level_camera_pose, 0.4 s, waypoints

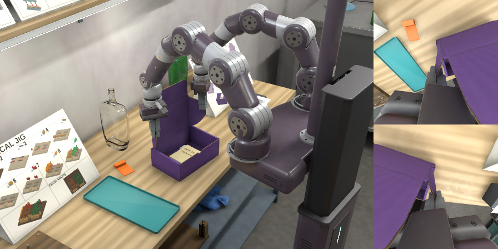R 59 912 1592, 4 100 -2, 24 1 97, 6. L -127 914 1393, 2 100 -4, 95 -1 32, 6. Base. Camera 1882, 0 53 85, 100 1 0
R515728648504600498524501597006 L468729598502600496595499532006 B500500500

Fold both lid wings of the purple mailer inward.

R511728640503600498573499568000 L475728603503600496562501578000
